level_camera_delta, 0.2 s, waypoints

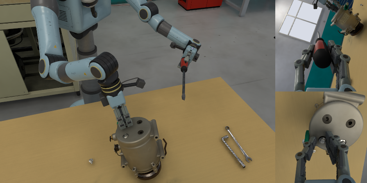R -38 602 530, 25 96 -11, 27 -18 -95, 23. L 217 571 853, -36 -14 -92, -27 96 -4, 30. Camera 824, 1 65 76, 100 -1 0

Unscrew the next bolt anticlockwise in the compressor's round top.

R500500500510538495500 L500499500500500500471
